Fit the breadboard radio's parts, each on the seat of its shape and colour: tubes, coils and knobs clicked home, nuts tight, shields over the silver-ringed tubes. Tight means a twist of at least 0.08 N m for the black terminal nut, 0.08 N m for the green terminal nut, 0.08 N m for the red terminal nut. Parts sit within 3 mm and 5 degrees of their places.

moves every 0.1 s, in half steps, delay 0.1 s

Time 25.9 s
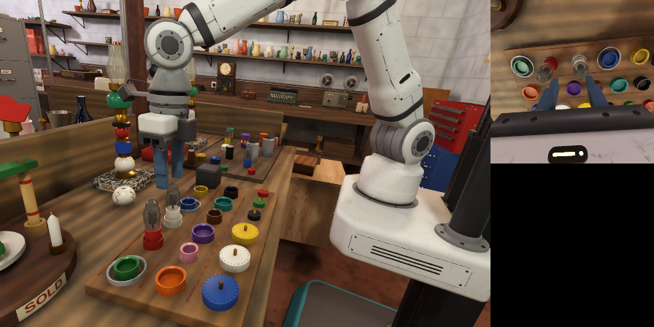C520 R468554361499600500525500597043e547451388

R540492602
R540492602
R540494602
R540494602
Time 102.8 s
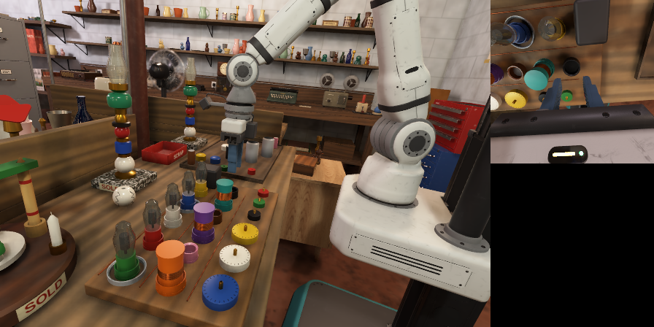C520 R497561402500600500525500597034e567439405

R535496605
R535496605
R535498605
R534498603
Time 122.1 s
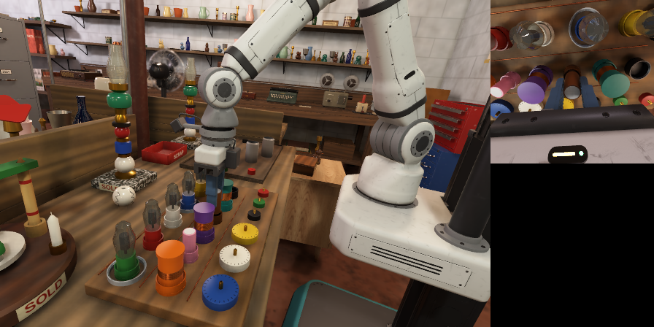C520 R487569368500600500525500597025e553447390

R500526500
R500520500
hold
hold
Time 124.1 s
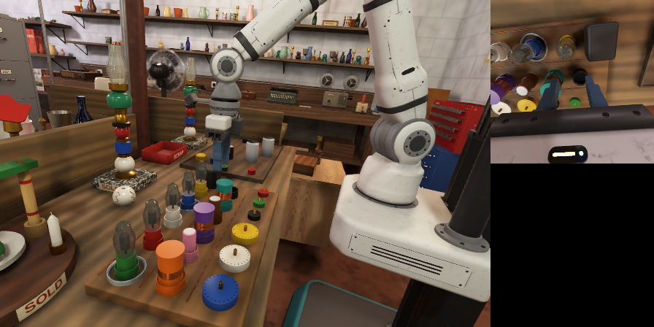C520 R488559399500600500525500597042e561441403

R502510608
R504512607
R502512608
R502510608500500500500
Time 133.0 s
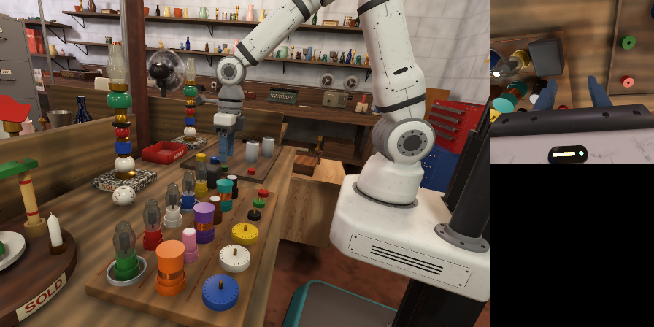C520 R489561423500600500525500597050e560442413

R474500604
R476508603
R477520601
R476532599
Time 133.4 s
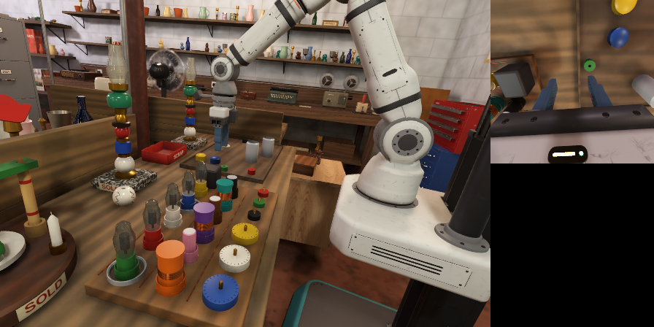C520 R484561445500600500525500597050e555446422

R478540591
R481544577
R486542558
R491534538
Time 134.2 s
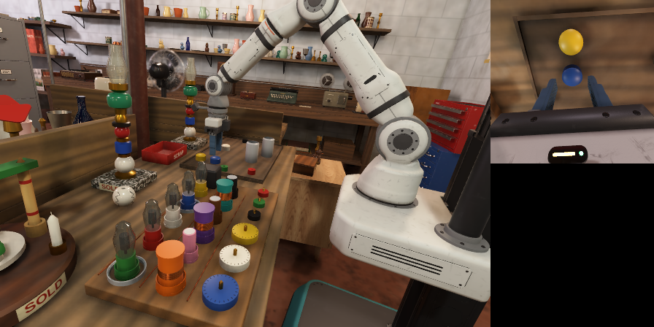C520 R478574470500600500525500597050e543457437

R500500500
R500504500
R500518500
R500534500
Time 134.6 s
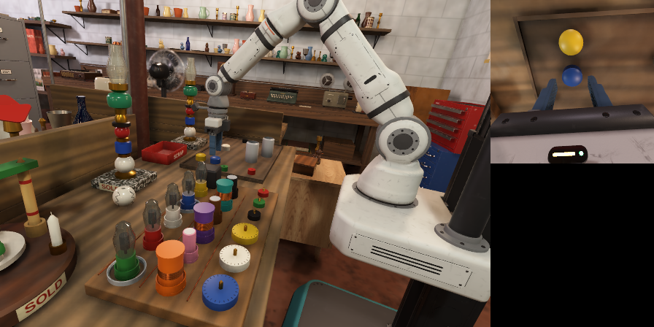C520 R478575470500600500525500597050e543457437

R500540500
R500534500
R502518499
hold
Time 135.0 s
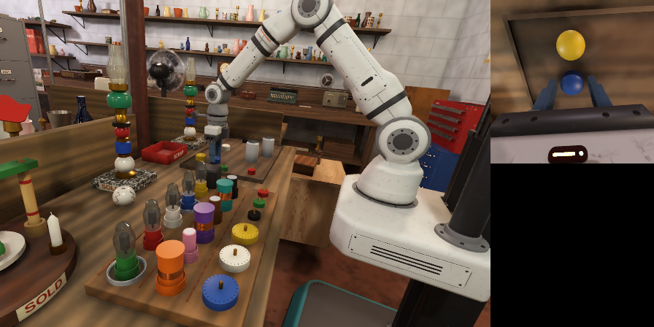C520 R478582470500600500525500597050e540461438

hold
R500498500498500501460
R500500500498500501460
R500500500500500500460
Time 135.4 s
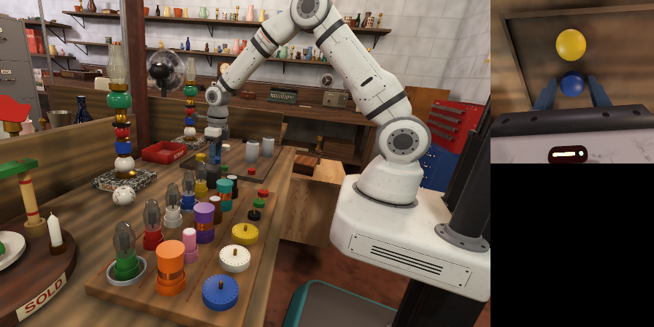C520 R478583470500600500525500597047e540461439

R500500500502500499462
hold
hold
R500480500
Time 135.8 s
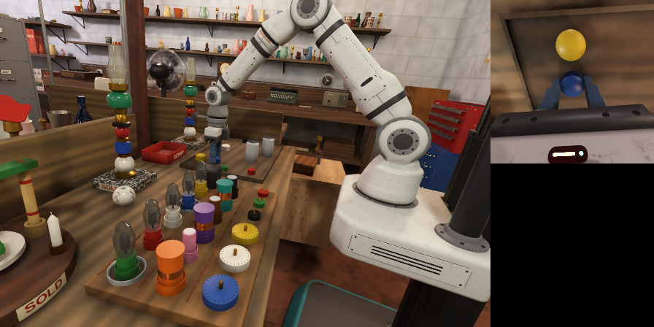C520 R478583470500600500525500597037e540461439

R501458497
R503428489
R503408477
R505402457
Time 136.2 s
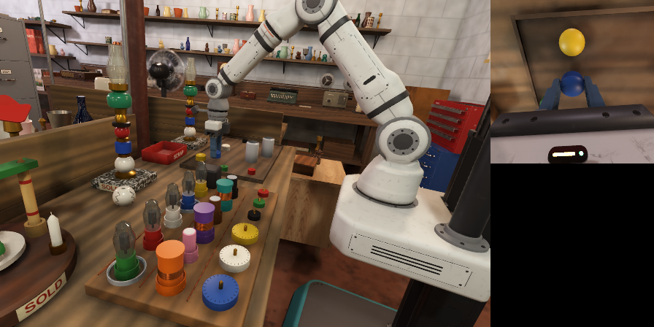C520 R478574469500600500525500597037e543457436

R507410438
R509428418
R511444407
R514460396
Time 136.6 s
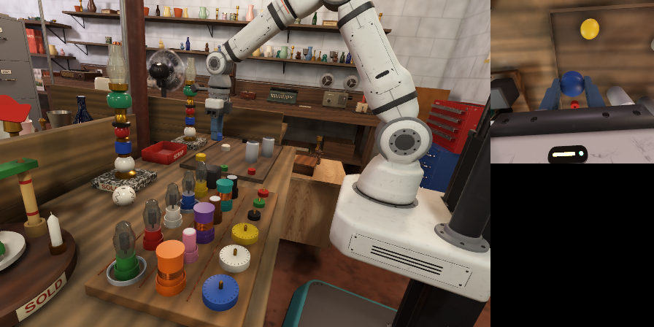C520 R479554454500600501525499597037e555446424

R514470391
R513482390
R513490390
R512496388
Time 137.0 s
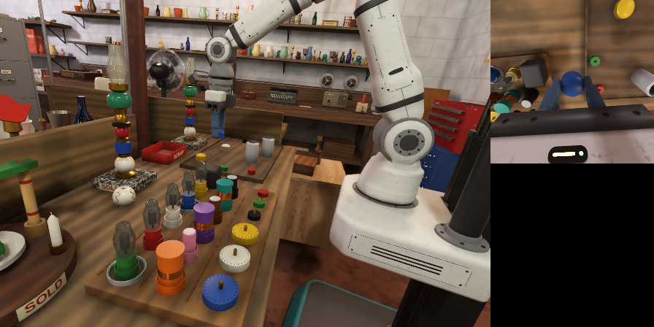C520 R482549434500600501525499597037e560442416

R513500387
R513504387
R514506388
R512506388
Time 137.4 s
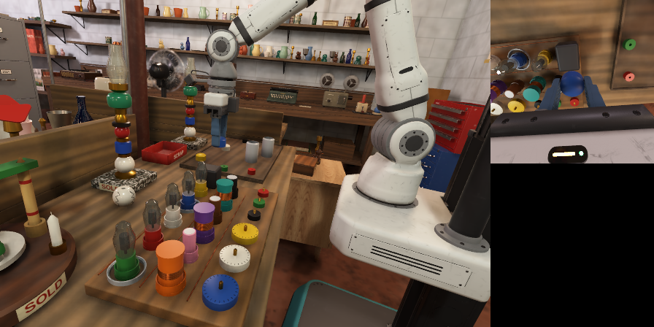C520 R485549410500600501525499597037e564440408

R512506388
R512506388
R513506390
R512508388
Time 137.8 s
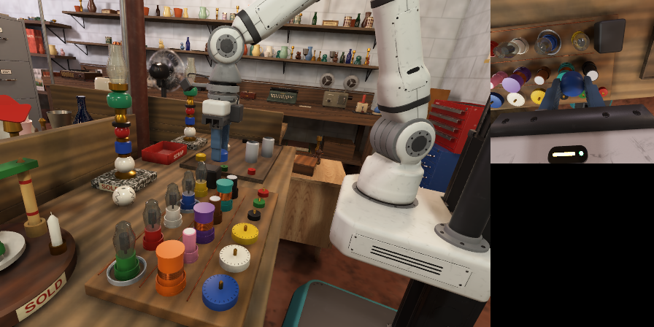C520 R487550386500600501525499597037e565440400

R512512388
R512514388
R511516391
R511520391
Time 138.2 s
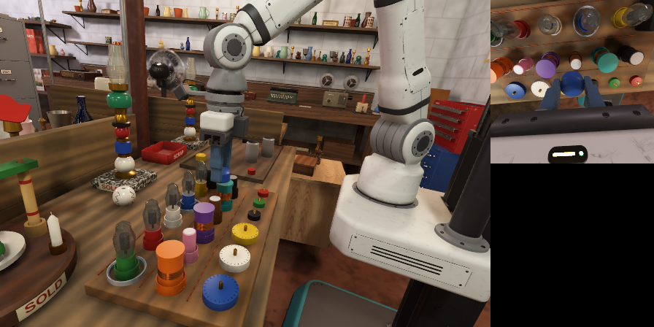C520 R490552362500600501525500597037e563442391

R511526391
R512532392
R511538395
R509542406
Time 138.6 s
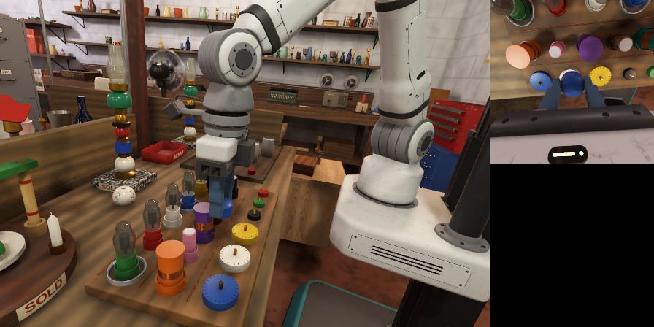C520 R493558339500600500525500597037e559446380

R508544420
R507538442
R504530465
R501516483
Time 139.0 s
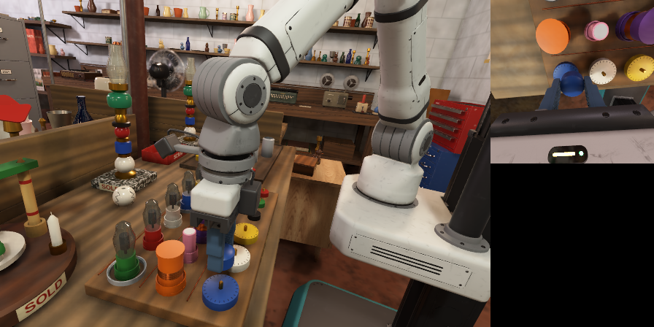C520 R495567322500600500525500597037e554453369

hold
hold
hold
R501508502
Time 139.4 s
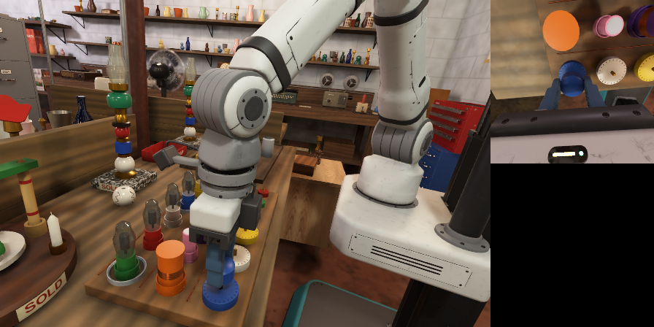C520 R495569319500600500525500597037e553454367

R503516501
R502518499
R500516500
R500518500
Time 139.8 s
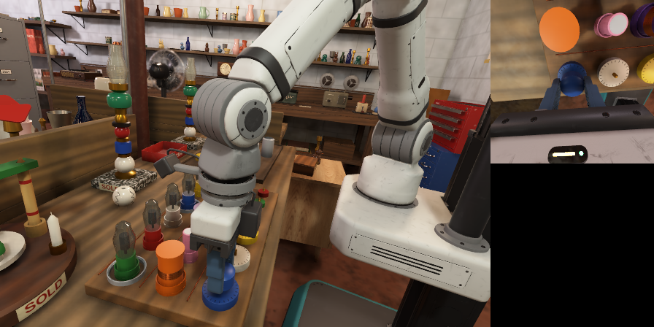C520 R495572319500600500525500597037e553455366

R500520500
R500522500
R500520500
R500524500
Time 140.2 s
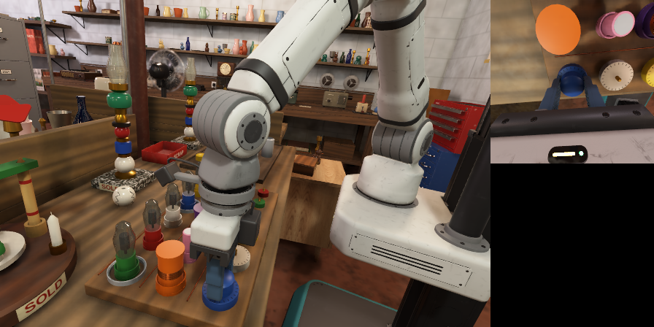C520 R495575319499600499525501597037e551457365

R500528500
R500530500
R500528500
R500518500
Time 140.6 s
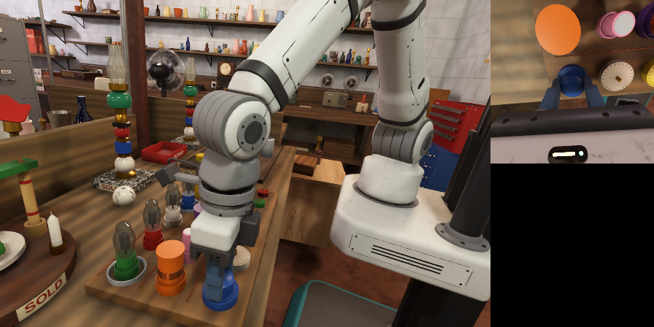C520 R495575319499600499525501597037e551457365

R500506500
R500500500
R500496500
hold
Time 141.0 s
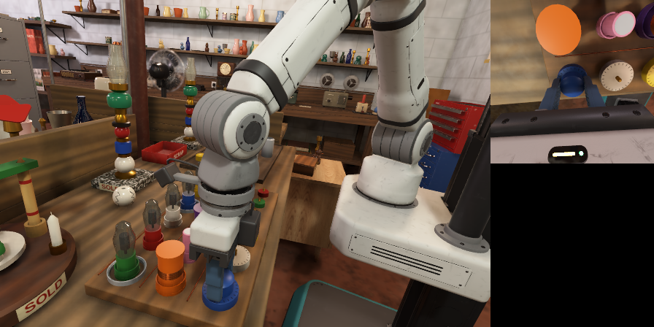C520 R495575319500600500525500597036e551457365

hold
hold
R500496500
R500494500
hold
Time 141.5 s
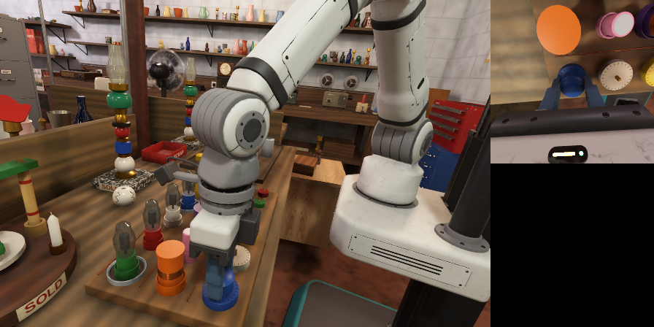C520 R495574319500600500525500597036e551456365

hold
hold
R500490500
R500480500
R500478500
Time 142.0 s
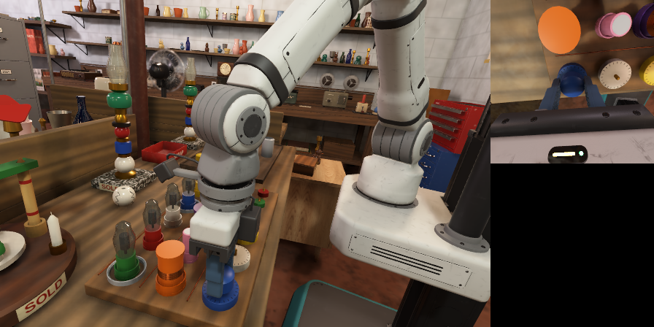C520 R495573319500600500525500597036e552456366

R500482500
R500488500
hold
hold
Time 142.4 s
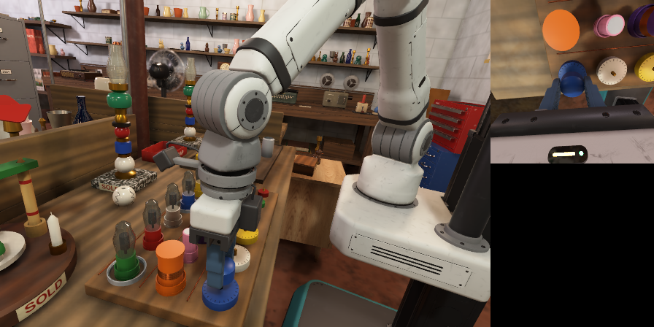C520 R495569319500600500525500597036e553454367

hold
R501508502
R501514502
R500518500
R500516500
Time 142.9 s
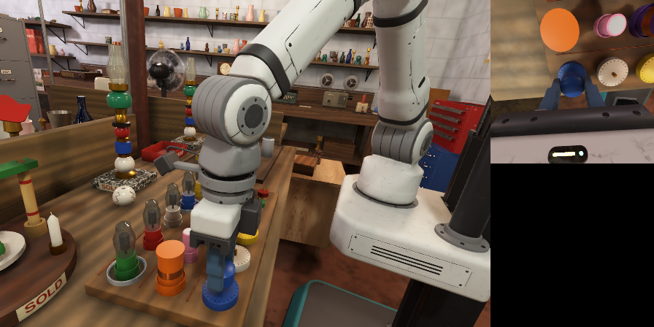C520 R495571319500600500525500597036e553455367

R500518500
R500520500
R500524500
R500522500
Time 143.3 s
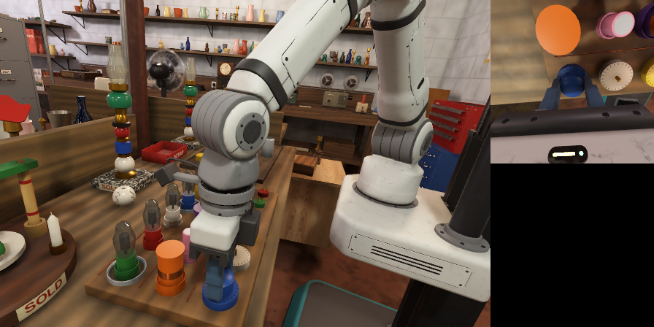C520 R495575319500600500525500597036e551457365

R500528500
R500532500
hold
R500528500
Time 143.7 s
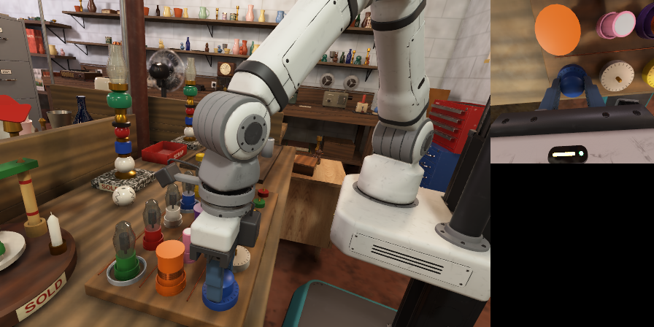C520 R495575319499600499525501597037e551457365

R500516500
R500504500
R500498500
R500494500
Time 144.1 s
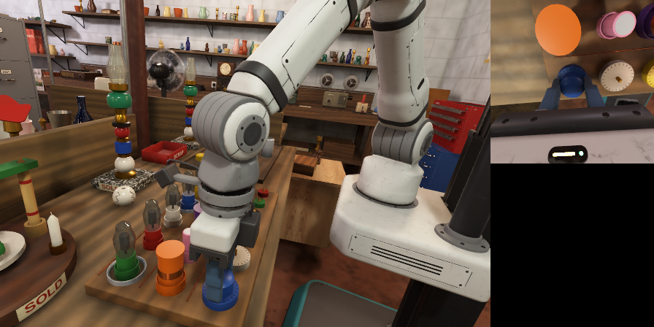C520 R495575319500600500525500597036e551457365

hold
hold
hold
R500496500
R500494500
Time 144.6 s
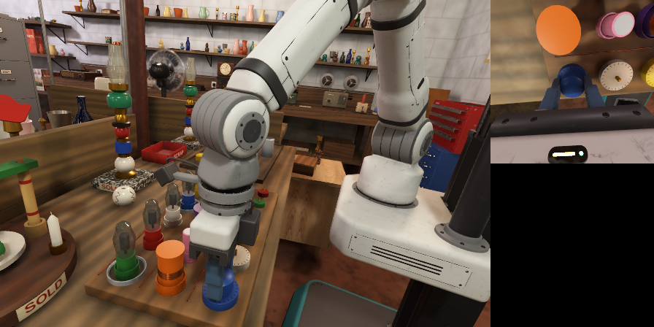C520 R495575319500600500525500597036e551457365

hold
hold
hold
R500490500
R500482500
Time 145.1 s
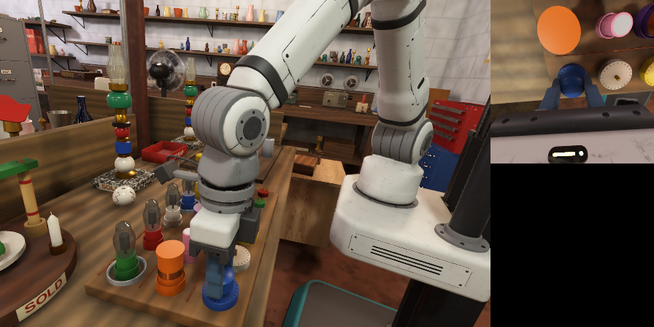C520 R495573319500600500525500597036e552456366

R500478500
R500480500
hold
R503496501
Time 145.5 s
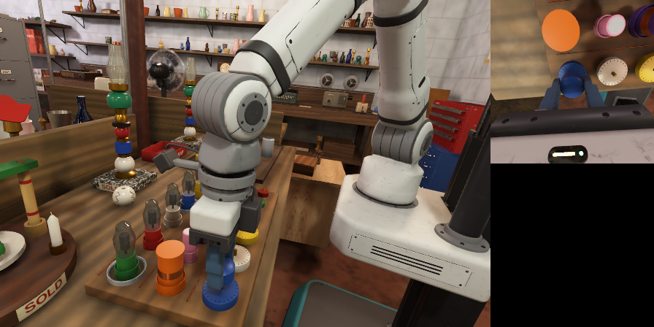C520 R495569319500600500525500597036e553455367

hold
R500500500
hold
R500508500
R502514499
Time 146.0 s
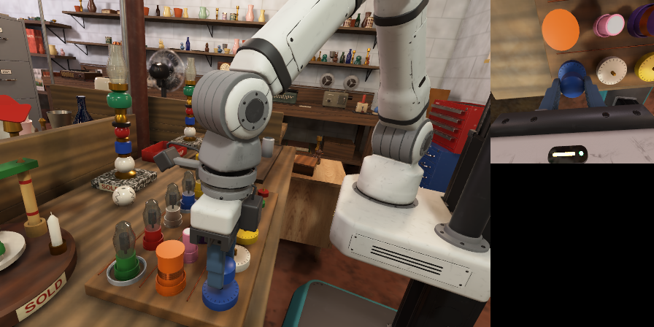C520 R495569319500600500525500597036e553454367

R502516499
R500516500
R500518500
R500518500
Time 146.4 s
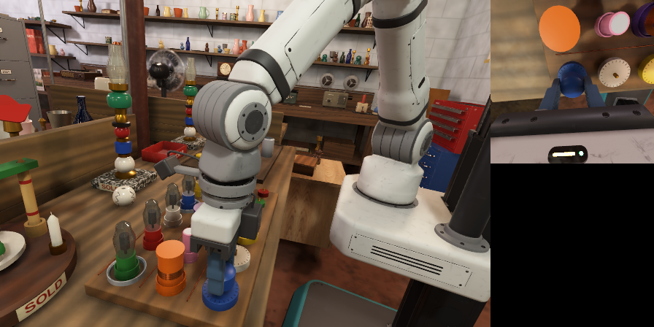C520 R495573319500600500525500597036e552456366

R501514502
hold
R500500500
hold
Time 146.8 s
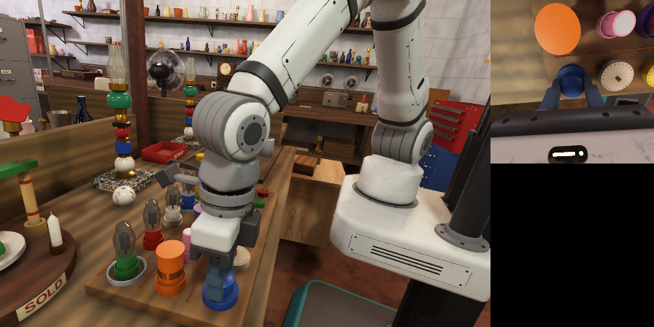C520 R495575319500600500525500597036e551457365

R502500499500500500510
R500500500500500500509
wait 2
R500498500
R500486500
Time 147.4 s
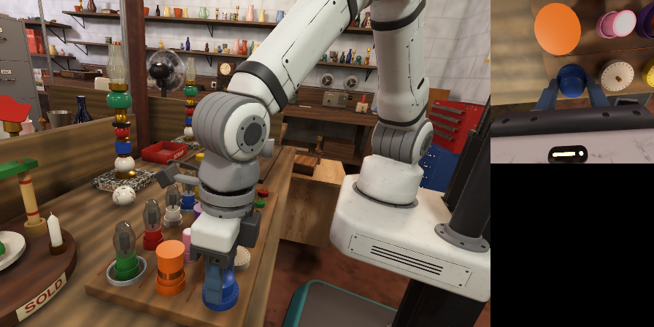C520 R495575319500600500525500597045e551457365

R500474500
R500468500
R500470500
R500480500
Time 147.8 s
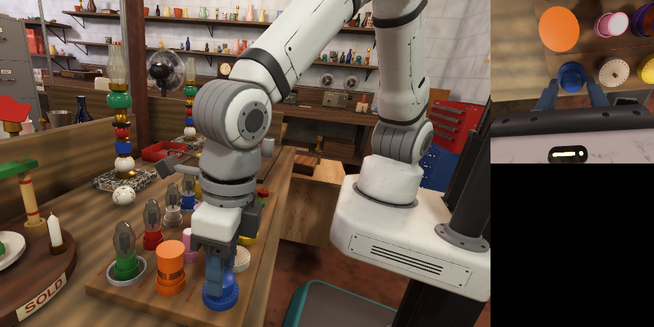C520 R495571319500600500525500597045e553455366

hold
hold
R500500500500500500460
R500500500500500500460
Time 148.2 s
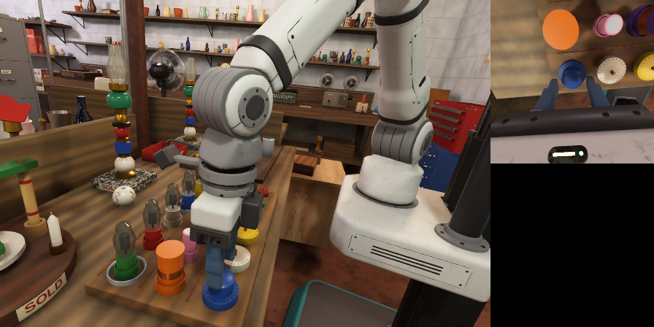C520 R495569319500600500525500597045e554454367

R500500500500500500460
R500500500500500500460
hold
hold
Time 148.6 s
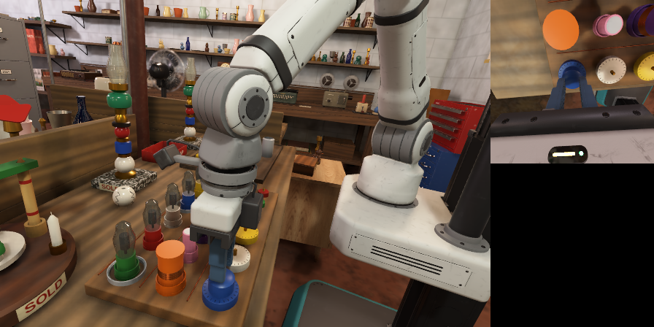C520 R495569319500600500525500597018e554454367

hold
hold
R500502500
R500506500
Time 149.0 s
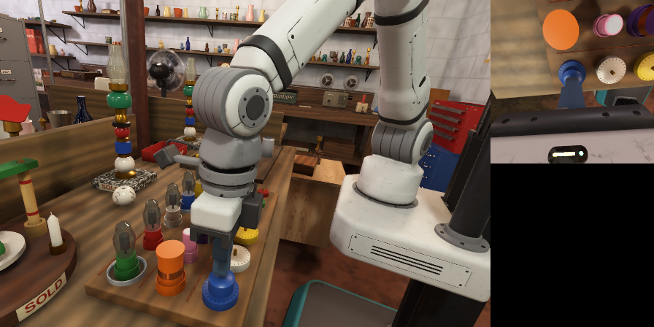C520 R495569319500600500525500597000e554454367

R500510500
R500512500
R500512500
R500508500
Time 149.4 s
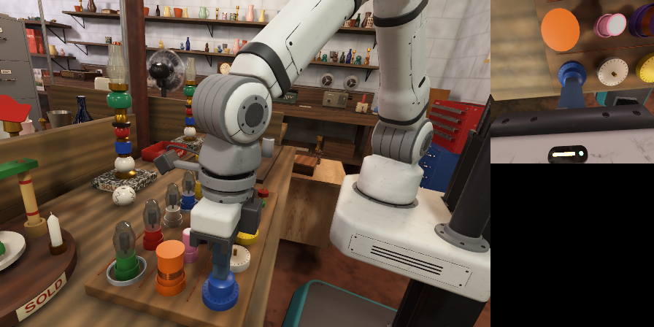C520 R495570319500600500525500597000e553455367

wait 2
R501516502
R501524502
R501530502
R500536500
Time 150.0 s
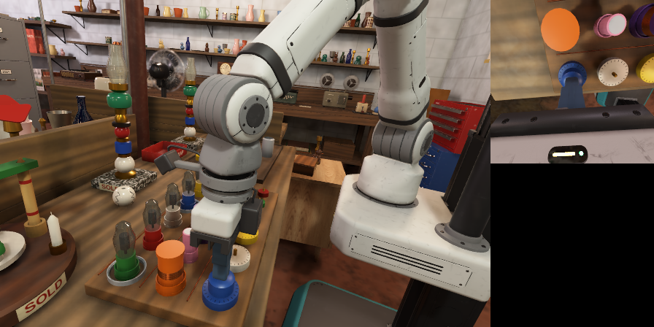C520 R495571319499600499525501597000e553455366

R501538502
R503534501
R503522501
R503508501
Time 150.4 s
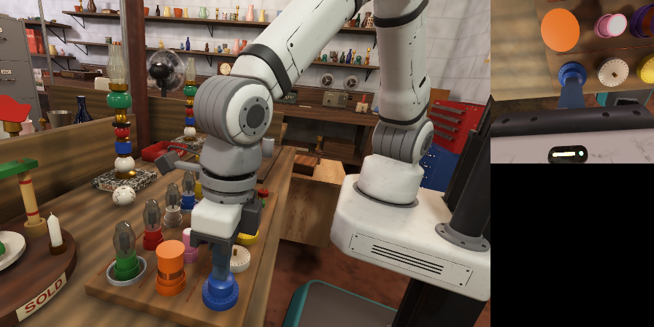C520 R495571319499600499525501597000e553455366

R503506501
hold
hold
R503498501
R503490501502500499540
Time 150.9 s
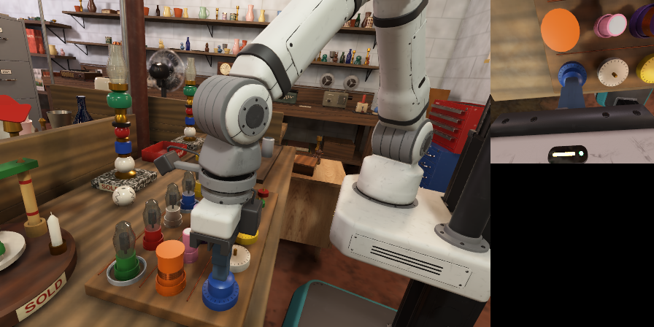C520 R495571319499600500525500597000e553455367

R500488500500500500540
R499494498500500500540
R500500500500500500540
R500502500500500500535
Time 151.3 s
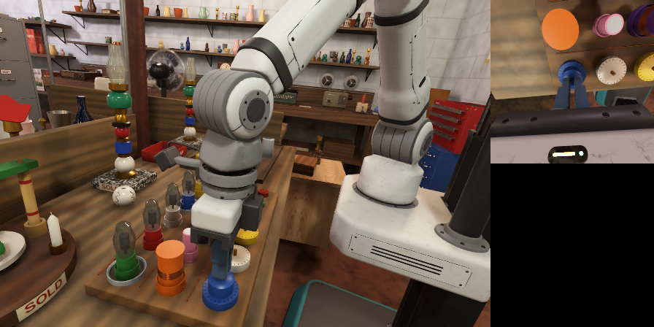C520 R495569319500600500525500597011e554454367

hold
hold
hold
hold
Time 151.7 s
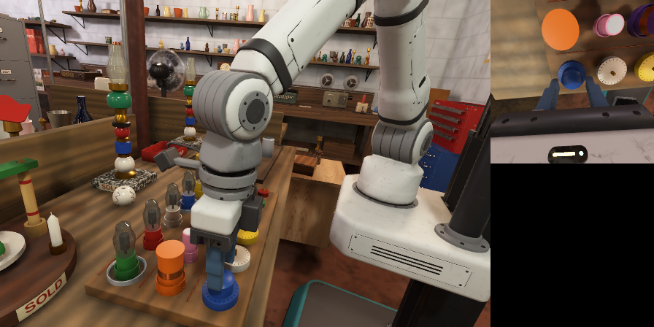C520 R495569319500600500525500597046e553454367

R500512500
R500522500
R500528500
R500524500
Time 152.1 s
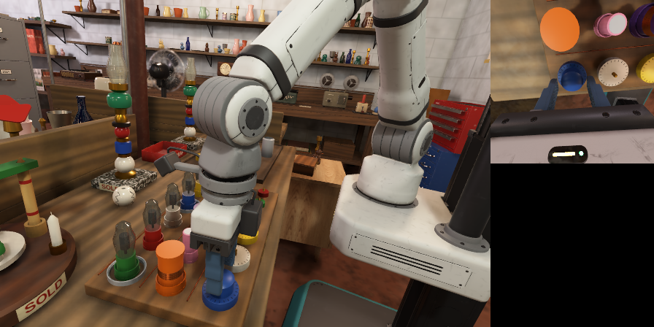C520 R495572319500600500525500597046e553455366

R500514500
hold
hold
R500500500500500500460
R500500500500500500460
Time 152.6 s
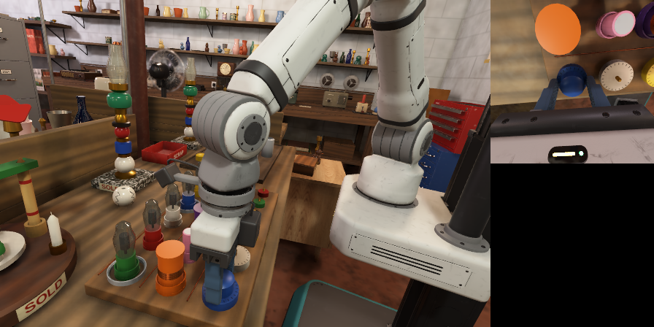C520 R495575319500600500525500597046e551457365

R500500500500500500460
R500500500500500500462
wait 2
R500498500
R500496500
R500494500
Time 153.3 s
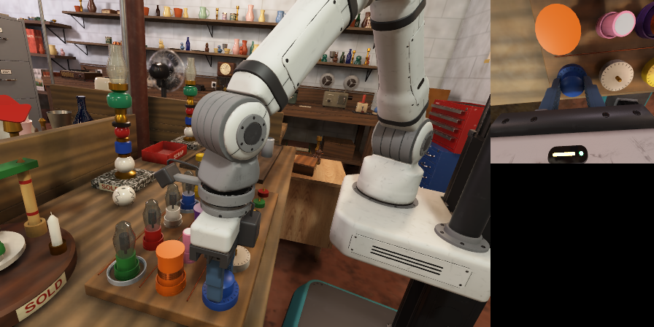C520 R495575319500600500525500597036e551457365

hold
hold
R500494500500500500511
hold
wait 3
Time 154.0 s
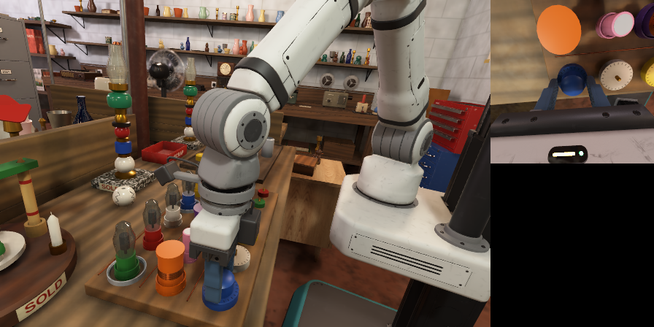C520 R495574319500600500525500597047e552456365

hold
R501490502
R501472502
R501454509500500500503
R500444523
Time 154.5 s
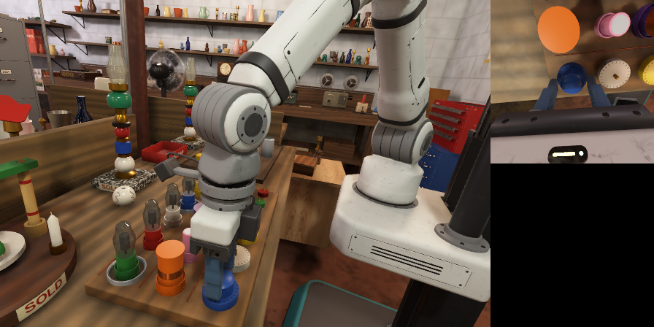C520 R495571320500600500525500597047e554454367

R498444550
R495452580
R495466601
R495480608
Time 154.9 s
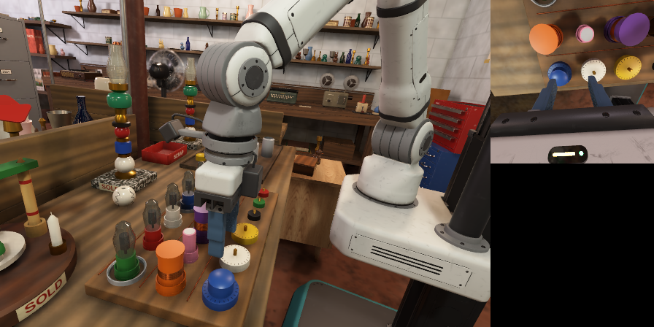C520 R495561330500600500525500597050e557449375

R496488610
R494494611
R494496611
R494500611
